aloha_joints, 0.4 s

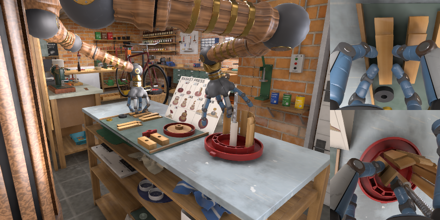R joints 37 83 -101 105 -120 85 15, 727 -154 147, 29 -18 -94, -54 -84 -1, 8, tips 0 -14 178, 116 0 177, 0 14 178, -116 0 177. L joints 65 84 -114 85 -94 65 -26, 673 523 25, 0 0 -100, 66 -75 0, 41, tips 0 31 178, 30 -2 177, 2 -29 176, -30 3 177. Torso joints 470. Base. Camera -117 -721 439, 61 74 -27, 77 -64 -2
[1.127, 1.474, -1.998, 1.479, -1.636, 1.130, -0.457, 0.21, 0.000, 0.031, 0.178, 0.030, -0.002, 0.177, 0.002, -0.029, 0.176, -0.030, 0.003, 0.177, 0.640, 1.453, -1.768, 1.838, -2.088, 1.489, 0.264, 0.04, 0.000, -0.014, 0.178, 0.116, 0.000, 0.177, 0.000, 0.014, 0.178, -0.116, 0.000, 0.177, 0.470, 0.000, 0.000, 0.000]

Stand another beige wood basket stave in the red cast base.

[1.128, 1.474, -1.998, 1.480, -1.636, 1.130, -0.456, 0.12, 0.000, 0.021, 0.173, 0.015, 0.004, 0.170, -0.004, -0.018, 0.171, -0.016, -0.004, 0.171, 0.641, 1.445, -1.779, 1.833, -2.103, 1.477, 0.266, 0.00, 0.000, -0.002, 0.172, 0.116, 0.000, 0.177, 0.000, -0.004, 0.167, -0.115, 0.000, 0.177, 0.470, 0.000, 0.000, 0.000]
